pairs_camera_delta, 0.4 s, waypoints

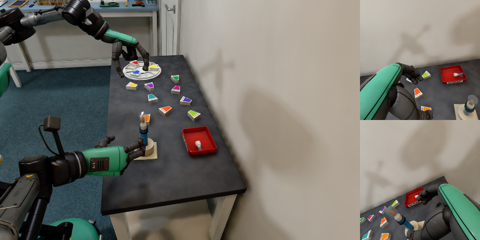R -146 56 605, 13 -27 95, 98 15 -10, 64, tips 15 7 124, 24 86 126, 6 86 126, -10 40 66, -21 39 59. L -149 -159 722, 19 89 41, -86 35 -37, 64, tips 14 -7 124, 24 -86 125, 7 -86 125, -10 -40 66, -21 -39 59. Camera 1409, 4 -76 -65

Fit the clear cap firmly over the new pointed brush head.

R: position x=+1 y=-1 z=+1 rotation rx=+0.0 ry=+0.0 rz=-0.1 grip=-1 thumb thumb_x=+0 thumb_y=-1 thumb_z=+0 index index_x=+0 index_y=+0 index_z=+0 middle middle_x=+0 middle_y=-1 middle_z=+0 little little_x=+0 little_y=+0 little_z=+0 | L: position x=+0 y=+0 z=+0 rotation rx=+0.0 ry=+0.0 rz=+0.0 grip=+1 thumb thumb_x=+0 thumb_y=+0 thumb_z=+0 index index_x=+0 index_y=-1 index_z=+0 middle middle_x=+0 middle_y=+0 middle_z=+0 ring ring_x=+0 ring_y=+0 ring_z=-1 little little_x=+0 little_y=+0 little_z=+0
